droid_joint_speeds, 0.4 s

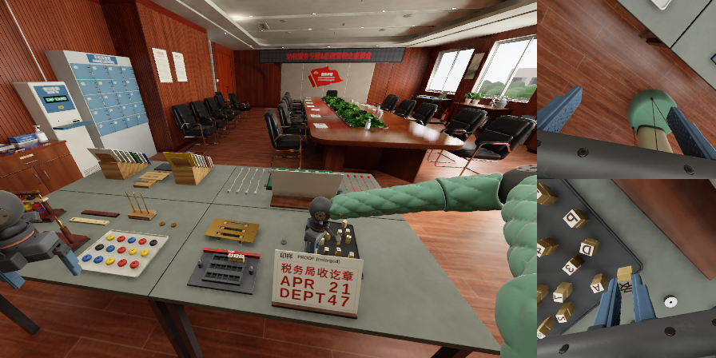R joints 96 66 -119 121 -101 68 -155, 614 -365 108, 0 0 -100, -50 86 0, 15. L joints 104 78 -105 125 -89 87 -134, 592 430 294, 0 0 -100, 0 -100 0, 110. Torso joints 754. Camera 146 -26 740, 84 -25 -48, -28 -96 0

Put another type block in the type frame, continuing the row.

[-0.09, -0.37, 0.15, -0.07, 0.06, 0.06, 1.64, 1.00, 0.00, 0.00, 0.00, 0.01, 0.00, 0.00, 0.00, 0.00, 0.003]
